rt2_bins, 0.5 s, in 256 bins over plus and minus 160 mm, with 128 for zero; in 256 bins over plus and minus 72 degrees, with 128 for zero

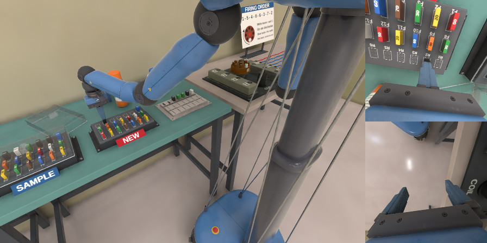R 210 -556 47, 0 0 -100, 97 24 1, 94. L 593 485 90, 0 1 -100, 0 100 1, 0. Base. Camera -300 568 614, 68 -42 -60, -56 -82 -6

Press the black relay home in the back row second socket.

0 128 128 128 128 128 128 0 131 130 129 129 127 128 214 128 128 128
